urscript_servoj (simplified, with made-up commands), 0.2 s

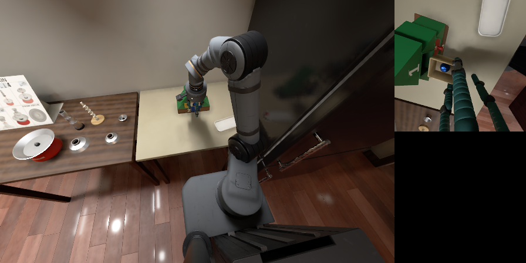R joints 23 -47 18 114 -20 45 50, 549 64 939, 18 -1 -98, -52 -85 -9, 63. Torso joints 722. Camera 9 156 1542, 54 -10 -84, -18 -98 0
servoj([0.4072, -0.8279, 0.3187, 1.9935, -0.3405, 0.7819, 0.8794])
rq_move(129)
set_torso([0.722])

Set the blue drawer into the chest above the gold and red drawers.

servoj([0.4114, -0.8250, 0.3188, 1.9910, -0.3355, 0.7705, 0.8842])
rq_move(140)
